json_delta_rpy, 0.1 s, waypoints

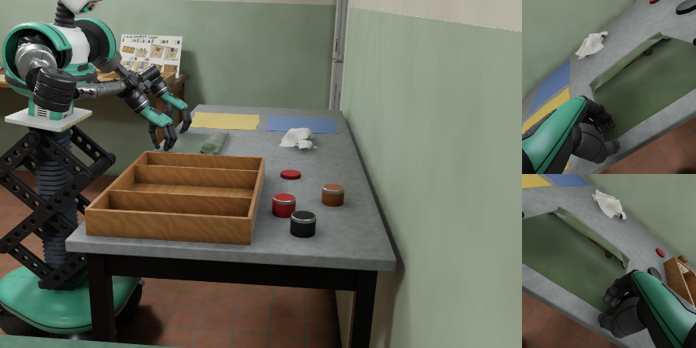R 403 -114 857, 0 5 -100, 100 1 0, 18, tips 15 30 124, 21 63 125, 4 63 126, -12 64 122, -28 66 109. L 402 103 859, 0 -5 -100, -100 0 0, 18, tips 15 -30 125, 21 -63 125, 4 -63 125, -12 -64 122, -28 -66 109. Base. Camera 841 -1762 1325, -6 95 -32, 100 8 3

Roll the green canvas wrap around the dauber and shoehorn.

{"right": {"position": {"x": -0.1, "y": 0.2, "z": 0.5}, "thumb": {"thumb_x": -0.1, "thumb_y": 0.2, "thumb_z": 0.5}, "index": {"index_x": 0.1, "index_y": 0.3, "index_z": 0.4}, "middle": {"middle_x": 0.0, "middle_y": -0.8, "middle_z": -0.8}, "little": {"little_x": 0.1, "little_y": -0.1, "little_z": 0.0}}, "left": {"position": {"x": 0.4, "y": 0.2, "z": 0.3}, "rotation": {"roll": 0.2, "pitch": -0.8, "yaw": 0.5}, "grip": 0.18, "thumb": {"thumb_x": 0.1, "thumb_y": -0.1, "thumb_z": 0.0}, "index": {"index_x": -0.3, "index_y": -0.3, "index_z": 0.5}, "middle": {"middle_x": 0.0, "middle_y": -0.1, "middle_z": 0.0}, "little": {"little_x": 0.0, "little_y": 0.1, "little_z": 0.0}}, "base": {"forward": 0.2, "left": -0.7, "turn_left": 0.0}}
